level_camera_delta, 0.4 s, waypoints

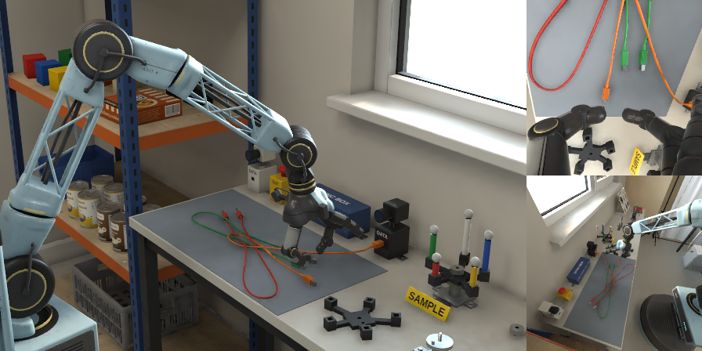R 118 876 1715, 16 98 8, 73 -17 66, 24, tips 0 -25 158, 30 124 157, 0 22 160, -30 125 157. Camera 1688, 0 37 93, 100 0 0

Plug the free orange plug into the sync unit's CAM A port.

R492522493495513515499t500499500i500500500m500500500r500499501
